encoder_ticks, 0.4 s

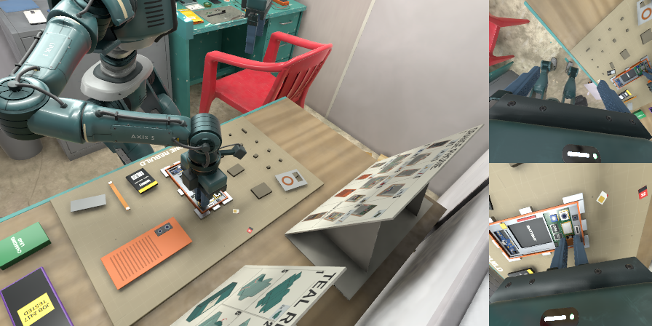R joints 58 78 -67 101 82 -84 -33, 408 -433 35, -1 0 -100, 82 -57 -1, 13. L joints 111 6 -86 83 -70 98 -101, 414 -47 273, 0 0 -100, 0 -100 0, 110. Torso joints 405. Base. Camera 543 -834 614, -9 69 -72, 96 25 12
2709,2931,1288,3194,2984,1097,1672,13,3312,2112,1065,2988,1254,3163,900,110,405,0,0,2048

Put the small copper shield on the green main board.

2706,2931,1286,3192,2984,1102,1674,9,3312,2112,1065,2987,1254,3163,900,110,405,0,0,2048
